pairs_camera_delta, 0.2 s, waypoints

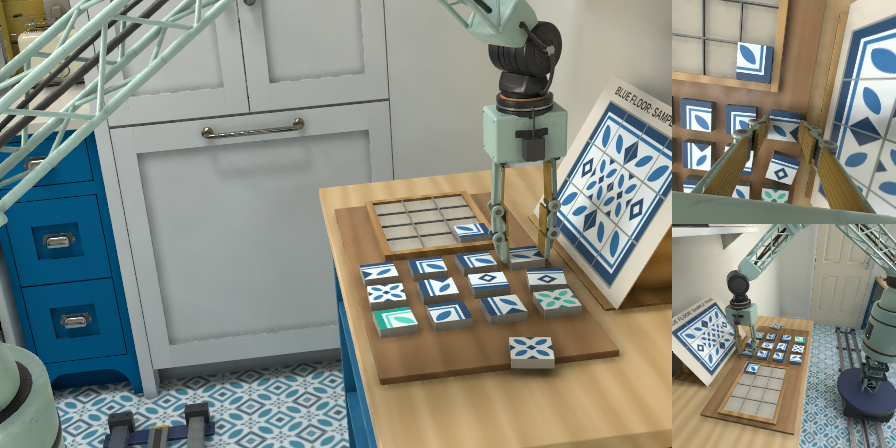R 321 35 1493, 8 92 38, 99 -10 5, 57. Camera 667, -8 -92 -38

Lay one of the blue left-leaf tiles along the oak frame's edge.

position x=+0 y=-3 z=-1 rotation rx=+0.0 ry=-0.5 rz=-0.2 grip=-5
